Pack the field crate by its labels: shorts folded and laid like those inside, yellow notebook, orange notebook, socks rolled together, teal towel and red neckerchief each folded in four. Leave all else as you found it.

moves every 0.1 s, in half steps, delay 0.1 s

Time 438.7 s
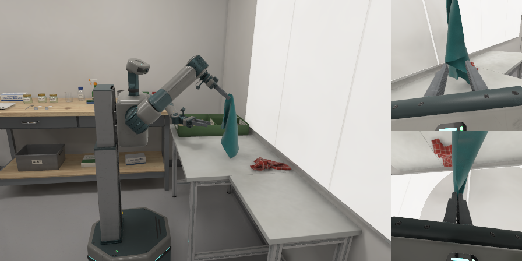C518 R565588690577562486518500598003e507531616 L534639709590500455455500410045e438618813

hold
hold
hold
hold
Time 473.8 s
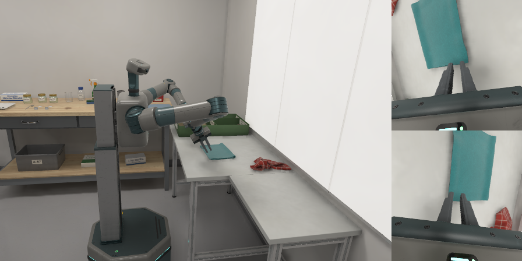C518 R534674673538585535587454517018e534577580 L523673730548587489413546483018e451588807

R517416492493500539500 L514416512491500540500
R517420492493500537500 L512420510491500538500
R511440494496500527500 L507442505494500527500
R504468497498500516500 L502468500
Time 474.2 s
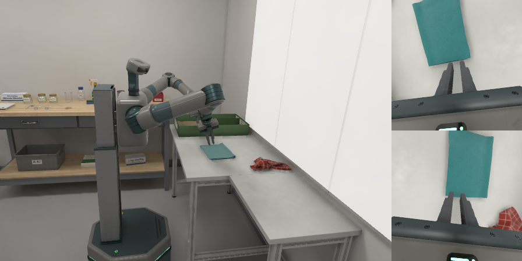C518 R538660672519593532595475518018e528561574 L525660733528595485405525481018e451575804

R498488498 L498488498
hold
hold
hold
R492502501498510502500 L518500496500510502500
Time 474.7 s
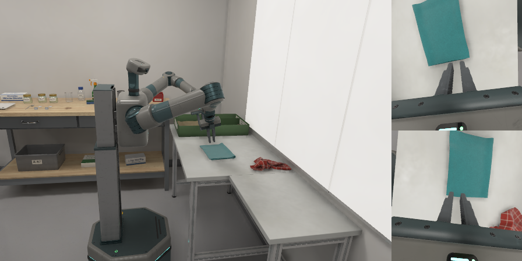C518 R538658672514594531596479518018e527559573 L526657733524596484404521481018e452573803

R488502504499522504500 L538502495501522504500
R485504508497532506500 L555504492501530506500
R487504510497534506500 L560504494501534508500e560504467
R488504512497536506500e498484547 L559504490501534508500
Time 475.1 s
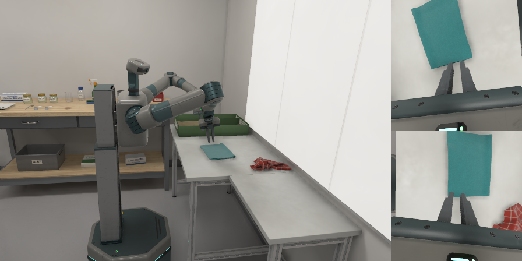C518 R537658672515594529598481509018e527558576 L530658732520596482402519490018e457573801

R488502514497534508540 L557502488501534506540
R488502516497536508540 L555502486503534506540
R488502518497534508540 L553502487503534506540
R491504519497534506533 L552502485503534506532
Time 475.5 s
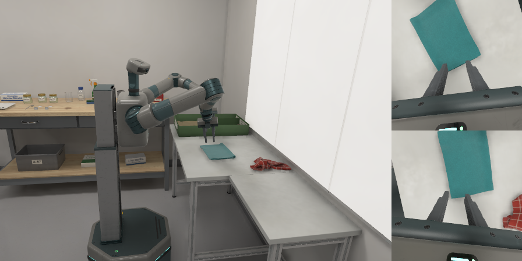C518 R535659675516596524598486489057e527555583 L540659731512597480402514510058e466574795

R493504521497534506500 L552504483501534506500
R495504523497536506500 L550504481501534506500
R495504523497536508500e499498551 L548504479501534506500
R491508523499536506500 L543508478503536504500
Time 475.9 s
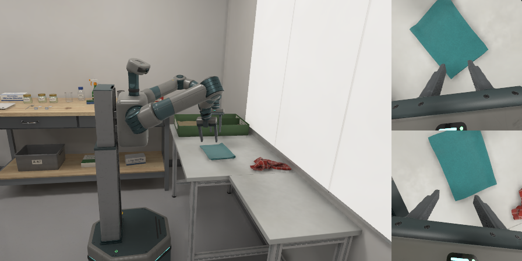C518 R534660679517597519595490470090e527554591 L549660728504598479405510530058e476577788

R489512524501538506500 L539514476504536501500e557518448
R486518526501538504500 L535518475504538501500e553520448
R487520526501538504500 L533520475504538499500e551520448
R488522528501538504500 L529520474504538501500
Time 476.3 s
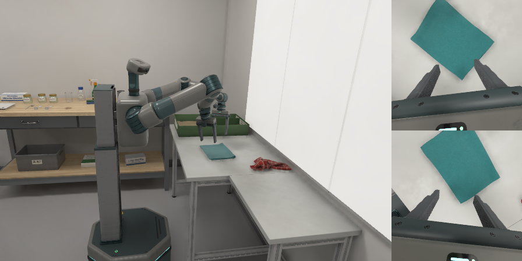C518 R533662683517597515586493450090e526553599 L556662725497598481413507549090e486580780

R490522528503538506500 L527520474504538499500
R492520529503540506500 L524520472504538499500
R496520529503540504500 L524522472504540499500
R498520531503538504500 L522520471504540501500
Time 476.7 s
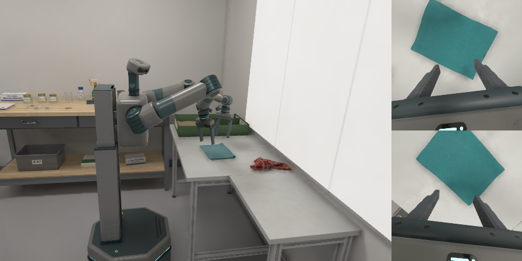C518 R532666688517598512573496432090e526555608 L561666720492598484426506567090e493584772

R500520530503538504500e497516549 L520522471504538501500
R502520530503538504500 L516520471506538501500
R502520530503540504500 L514520472506538499500e535516447
R504520530503540504500 L512520472504540499500e531518449
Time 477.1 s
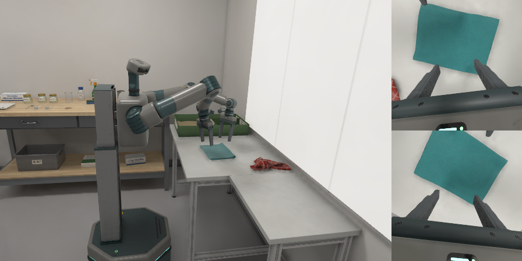C518 R532670693517598509556498417090e525557616 L565669716488599488443503582090e499588764

R506520529503538504500 L512520472504540499500e529518449
R510520527501538504500 L511522474504538501500e527522450
R510522527501536504500 L507522475504536501500e528522452
R509530519501526504500 L503530481502526502500e519526465
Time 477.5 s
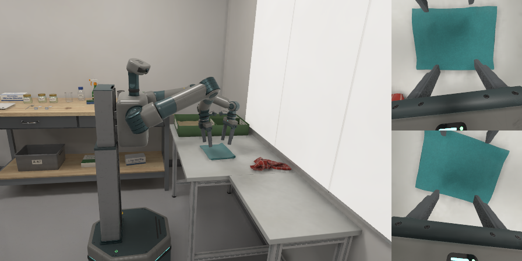C518 R533673698516599506536500407090e525560623 L567673712486599493464501593090e503590756

R503540510502514502500 L501538490502514500500
R500546502 L499546496
R498546498 L498548498
R498532498 L498534498
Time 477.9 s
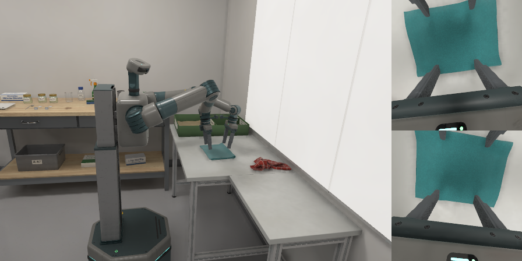C518 R534680701515599504525500403090e525565628 L568679709484599496474499597090e505594752

R498518498
hold
hold
R498498498
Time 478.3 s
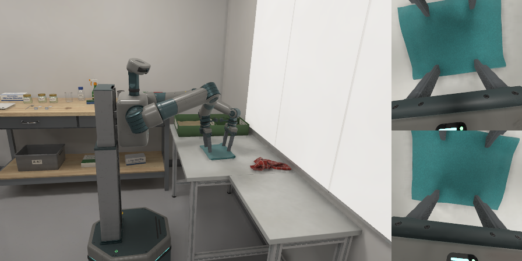C518 R534684701515599505525501403090e526567629 L568684709485599497474499597090e506597752

hold
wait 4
R500512498 L498512498
R503524495 L496526501
R503528495 L496528501
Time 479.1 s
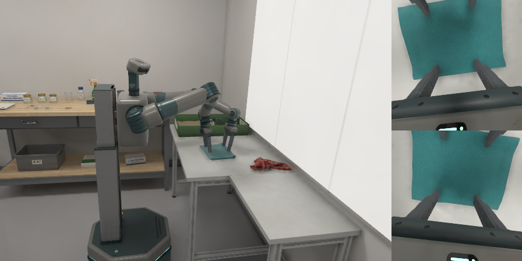C518 R534684701515599505525501403090e526568629 L568684709485599496474499597090e506597752

R501522496 L498520500
R499514496 L498512500
R497510496 L496510499
L496510499
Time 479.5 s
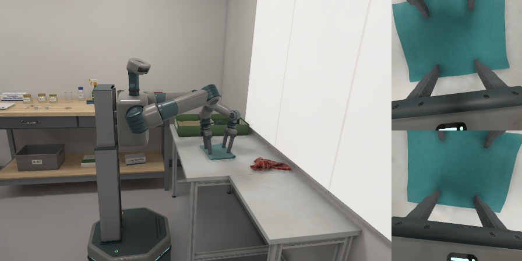C518 R535688701515599505525501403090e527571629 L568688710485599496474500597090e506599752

L498510498
hold
hold
hold
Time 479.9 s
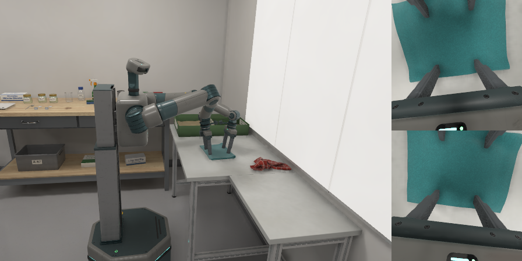C518 R535689701515599505525501403090e527571629 L568688709485599496474500597090e506600752

hold
R498506498500500500490 L496508501500500502490
R498506498500500500490 L496508501500500502490
R498504498500500500490 L496508501500500500490
R498504498500500500490 L496506501500500500490
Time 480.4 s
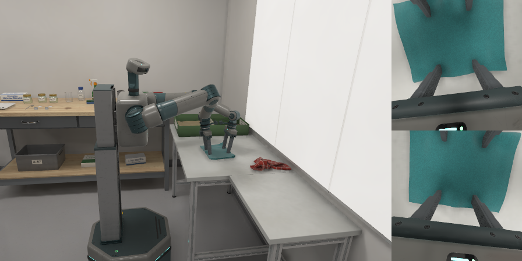C518 R535689701515599504525500403080e527571629 L568688709485599496474500597080e506600752

R498506498500500500495 L496506501500500500495
hold
L496506501500500502497
hold
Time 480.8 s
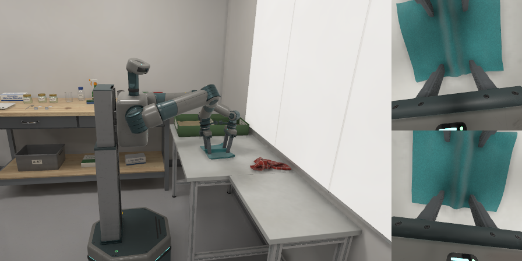C518 R535689700516599504525500403065e527571630 L568688709485599496474500597065e506600752

hold
hold
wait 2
L498506500502500500503
hold
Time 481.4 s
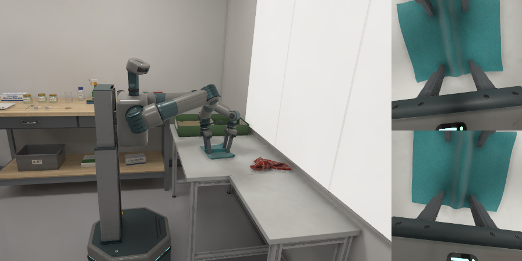C518 R535689700516599504525500403065e527571630 L568688710485599496474500597062e506600752

hold
L496506499500500500497
Le503500494
Re499504504
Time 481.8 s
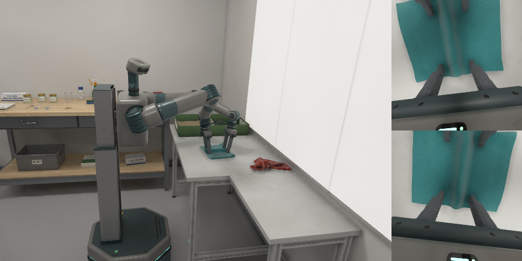C518 R535689700516599504525500403065e527571630 L568688710485599496475500597065e506600752

hold
hold
hold
hold
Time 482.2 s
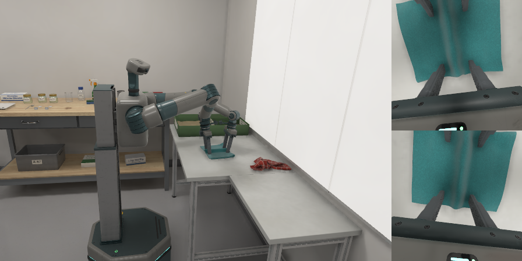C518 R535689700516599504525500403065e527570630 L568688710485599496475500597062e506599752

L498506500500500502503
hold
hold
L498506498500500500497
hold
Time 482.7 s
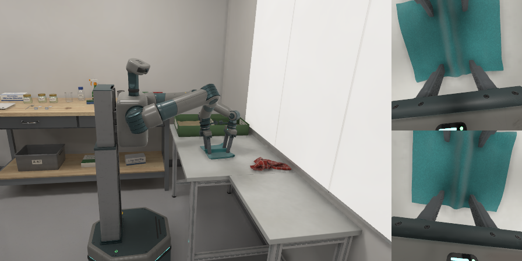C518 R535689700516599504525500403065e527570630 L568688710485599496475500597065e506599752

hold
hold
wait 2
L496506499500500502503
hold
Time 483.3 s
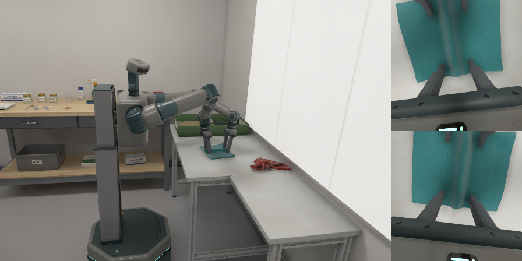C518 R535689700516599504525500403065e527570630 L568688710485599496475500597064e506599752

hold
L498506498500500500497
hold
hold
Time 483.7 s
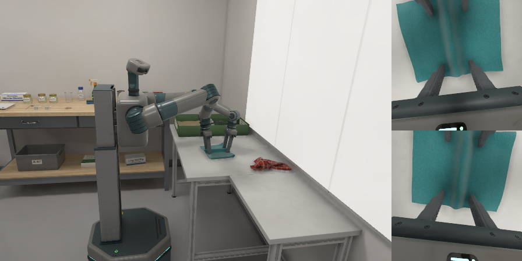C518 R535689700516599504525500403065e527570630 L568688710485599496475500597062e506599752

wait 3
L498506498500500500503
hold
hold
L496506501500500500497
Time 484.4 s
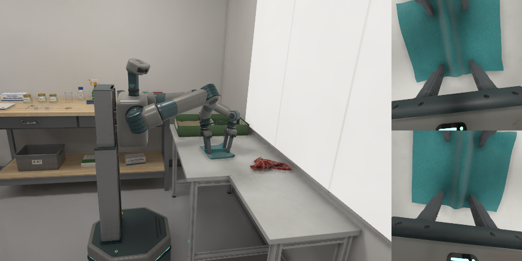C518 R535689700516599504525500403065e527570630 L568688710485599496475500597065e506599752

hold
hold
L498506498500500502509
hold
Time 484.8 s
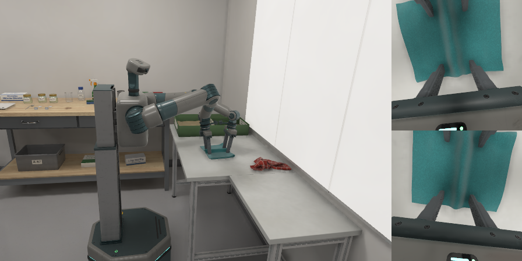C518 R535689700516599504525500403065e527570630 L568688710485599496475500597062e506599752

hold
hold
hold
R498506498500500500490 L496506499500500500490
R498506498500500502490 L496506499500500500490
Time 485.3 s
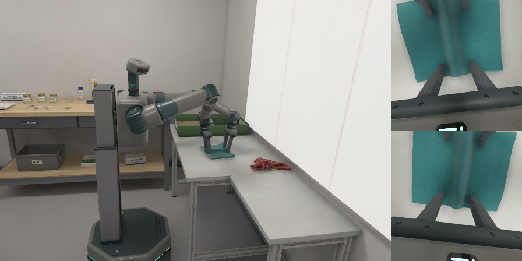C518 R535689700516599504525500403065e527570630 L568688710485599496475500597064e506599752

R498506498500500502490 L496506501500500500490
R498506498500500500490 L498506500500500500490
R498504498500500500493 L498506500502500500495
hold
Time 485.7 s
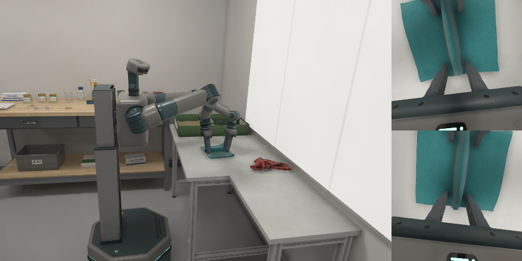C518 R535689700515599504525501403045e527570630 L568688710485599496475500597044e506599752

R498506498500500500497
hold
R498506500500500500490 L498506498500500500490
R498506500500500500490 L498506498500500500490
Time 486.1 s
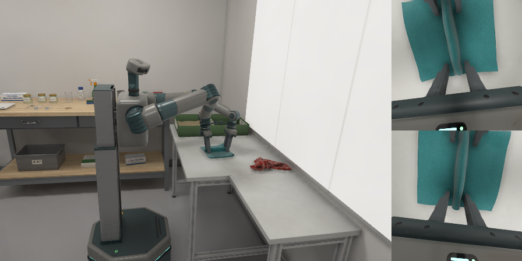C518 R535689700515599504525500403037e527570630 L568688710485599497475500597040e506599752

R498506498500500500490 L498506498500500502490
R498506498500500500490 L498506498500500502490
R498506498500500500496 L498508500500500502493
L496508501500500500500
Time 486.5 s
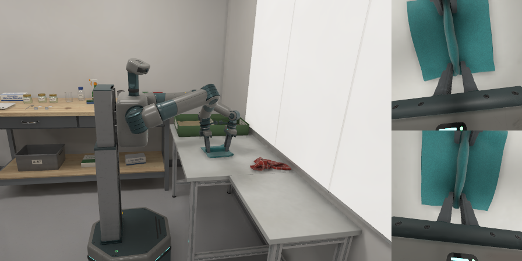C518 R535689700516599504525500403015e527570630 L568688710485599497475499597016e506599751

hold
hold
R498506498500500502493 L498508498500500500492
R498506498500500502493 L498508498500500500492
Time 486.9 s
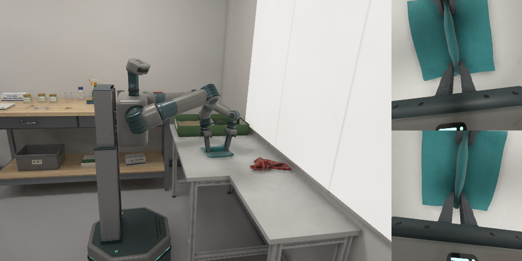C518 R535689700516599504525500403010e527570630 L568688710485599496475500597011e506599752

R498506498500500502495 L498510498500500500495
R498506498500500500495 L498508498500500502494
R498506498500500500495 L498508498500500502495
R498506498500500500495 L498510498500500502495
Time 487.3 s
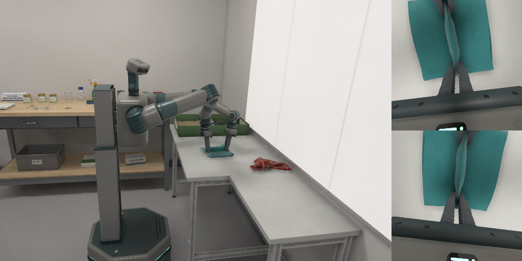C518 R535689701515599505525501403009e527570630 L568688710485599497475500597009e506599752

R498506498500500500495 L496510499500500500495
hold
hold
hold
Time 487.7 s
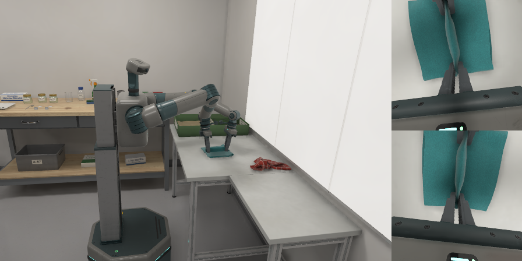C518 R535689701515599505525501403009e527570630 L568688710485599497475499597009e506599752

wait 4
R496492501 L498496498
R496478501 L498482498
R494466501 L500470498
R492456501 L498458498
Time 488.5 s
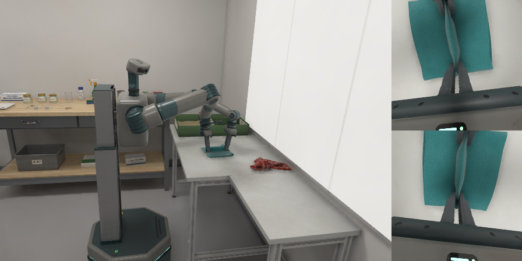C518 R535687701515599505525501403009e526569629 L568687710485599497475500597009e506598752

R494444497500496500500 L498442498500496500500
R497432494500490500500e495464477 L496430503500490500500e496462501
R499422492500486500500 L497422505500486500500e494456503
R501420490500486500500 L497418506500486500500e492454503
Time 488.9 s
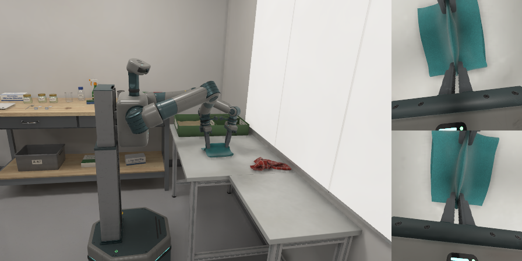C518 R535679701515599505527501404009e526565627 L568679710485599496473500596008e505594753

R500418488500486500500 L495418507500486500500
R502422486498484500500 L497420506500484500500
R507434475498476500500 L498432502500476498500
R515450464497468496500 L501448496499468496500
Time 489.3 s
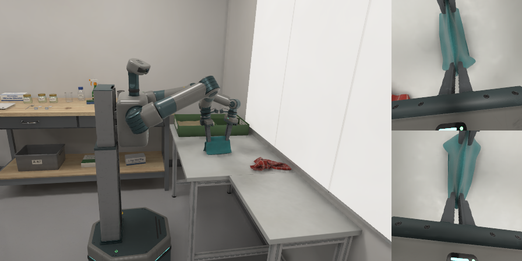C518 R535666699515599506534501406009e524557621 L567666711485599495466500594008e503586755

R522462453497462496500 L503460494497462496500
R527468448495460495500e509492438 L503466490497460494500e491480509
R529468447495458495500e509494438 L501468490497458494500e490478512
R529466447495458495500e508494438 L500466488497458494500e490476512
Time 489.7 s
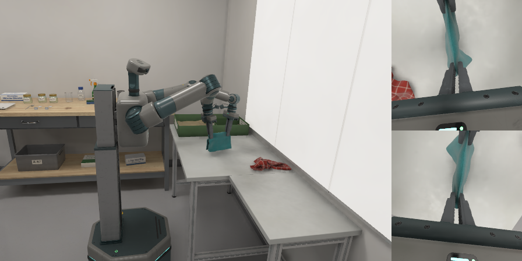C518 R538659693516598508551499414009e525554611 L568659710489599491448502586008e501582757

R529466449495458495500 L498466486495458495500e488476512
R532466451495458495500 L498466486495458495500e488478512
R532468451495460495500 L498466486495458495500
R534468453495460493500 L496466484497460494500
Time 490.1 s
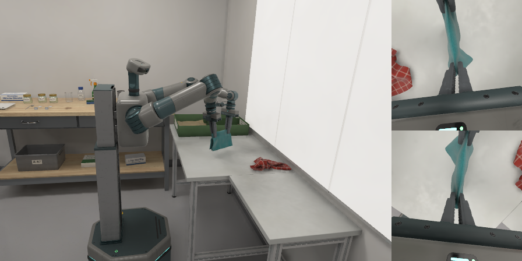C518 R543653684516598509570495429009e526553600 L568653708495599487430506571008e498577760

R534468453495458493500 L496466482497460494500
R534468455495458495500 L494466483497460494500
R534468457495458495500 L493468481495458495500
R537468459495460495500 L493468481495458495500
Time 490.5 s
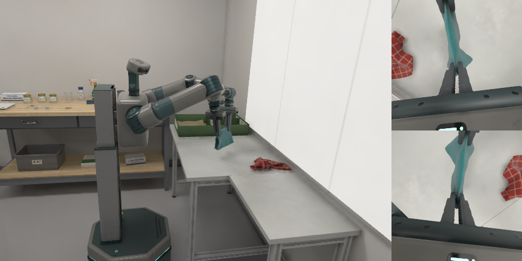C518 R549648677518598511584491447009e526553590 L568648706501599485416509553008e495573762

R537468459497460494500e501508449 L491468479495458495500e486468502
R537466460497458494500 L491466479495460495500
R537466460497458492500 L491464477497460494500
R537466462495458493500 L490466475497460494500
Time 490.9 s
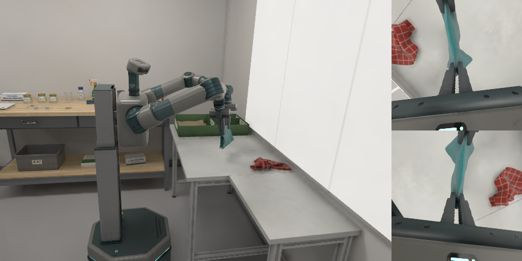C518 R556643670517598513594488468009e526554581 L567643703508598483406513532008e493567764

R537468464495460493500 L490468473497458494500
R538470468495462495500 L492470475495460495500
R527478476497472496500 L493476481495472497500
R512486488 L494486489498484498500
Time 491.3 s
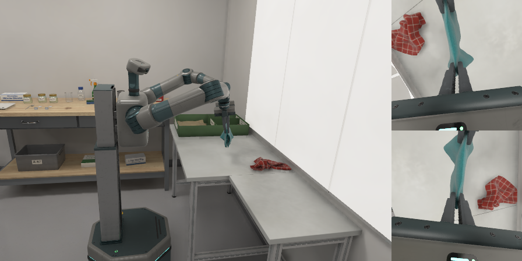C518 R562638664518597515598484490009e526556574 L565638698515598484402517510008e490561763

hold
hold
hold
hold
